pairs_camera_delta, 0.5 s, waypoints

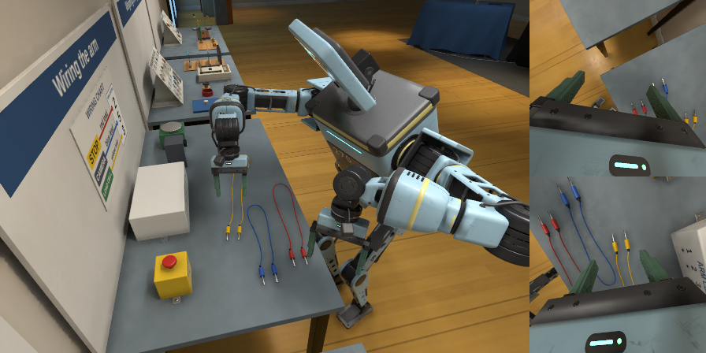R -109 52 1012, 3 94 34, -100 2 1, 74. L 170 205 759, -12 93 36, -90 -25 36, 110. Base. Camera 818, -2 -80 -61

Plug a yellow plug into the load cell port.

R: position x=-22 y=+80 z=+43 rotation rx=-6.0 ry=+0.0 rz=-0.9 grip=-43 | L: position x=+0 y=+0 z=+0 | base forward=+0 left=+0 turn_left=+0.0
